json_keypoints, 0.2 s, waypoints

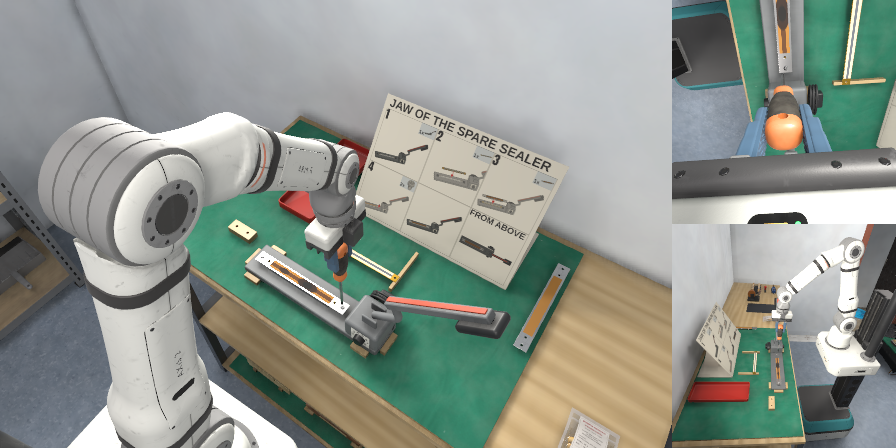R 451 7 240, 0 -4 -100, 100 -3 0, 31. Base. Camera 31 -288 978, 51 36 -78, 55 -84 -3
{"arm": {"points": [450.2, 11.5, 360.0, 425.0, 7.4, 240.0, 476.1, 5.7, 240.2]}, "base": [0.0, 0.0, 0.000]}

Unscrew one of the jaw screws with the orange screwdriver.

{"arm": {"points": [450.1, 11.5, 360.3, 429.5, 7.3, 240.3, 471.5, 5.9, 240.5]}}
